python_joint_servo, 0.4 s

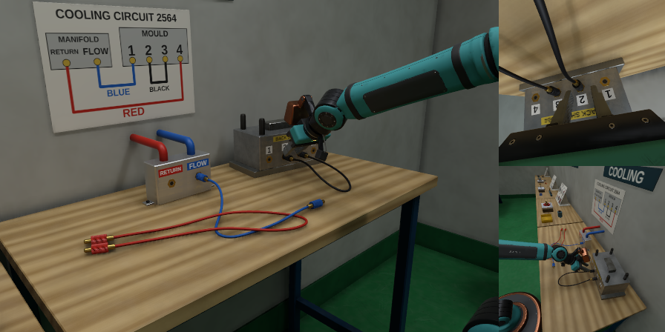R joints 20 -12 123 -29 23 37, 621 -250 80, 63 -43 -65, 57 82 0, 34. Camera 239 853 383, 41 -86 -29, -90 -43 -2
arm.servo_j([0.351, -0.215, 2.153, -0.513, 0.395, 0.648])
arm.gripper.move(0.034)

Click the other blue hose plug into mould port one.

arm.servo_j([0.122, -0.239, 2.165, -0.913, 0.752, 1.336])
